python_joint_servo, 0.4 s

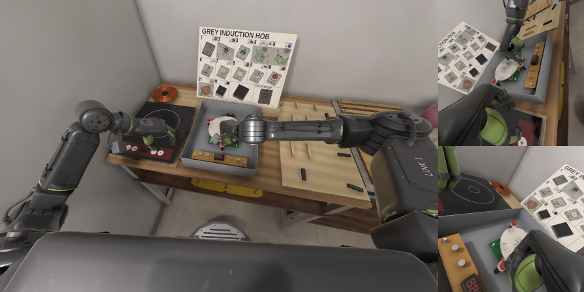R joints 80 31 -99 115 35 -61 80, 458 3 68, 5 14 -99, 92 38 11, 0, tips 21 44 80, 18 44 123, 6 44 74, -10 41 66, -22 39 59. L joints 18 47 -8 124 71 -85 -16, 397 223 109, 4 -1 -100, -59 81 -3, 37, tips 15 -21 124, 23 -73 125, 7 -72 125, -10 -40 66, -22 -39 60. Torso joints 441. Base. Head 3 55. Camera 91 4 550, 58 3 -82, 5 -100 0
right.servo_j([1.399, 0.538, -1.726, 2.007, 0.617, -1.057, 1.389])
right.gripper.move(0.000)
right.move_thumb(0.021, 0.044, 0.080)
right.move_index(0.018, 0.044, 0.123)
right.move_middle(0.006, 0.044, 0.074)
right.move_ring(-0.010, 0.041, 0.066)
right.move_little(-0.022, 0.039, 0.059)
left.servo_j([0.319, 0.825, -0.133, 2.170, 1.243, -1.489, -0.276])
left.gripper.move(0.037)
left.move_thumb(0.015, -0.021, 0.124)
left.move_index(0.023, -0.073, 0.125)
left.move_middle(0.007, -0.072, 0.125)
left.move_ring(-0.010, -0.040, 0.066)
left.move_little(-0.022, -0.039, 0.060)
torso.move(0.441)
base.move(0.000, 0.000, 0.000)
head.move(0.048, 0.957)

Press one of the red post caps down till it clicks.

right.servo_j([1.396, 0.540, -1.721, 2.012, 0.619, -1.064, 1.385])
right.move_thumb(0.021, 0.045, 0.080)
right.move_index(0.017, 0.050, 0.125)
right.move_ring(-0.010, 0.040, 0.067)
right.move_little(-0.021, 0.039, 0.060)
left.servo_j([0.317, 0.827, -0.131, 2.174, 1.244, -1.490, -0.274])
left.move_little(-0.021, -0.039, 0.060)
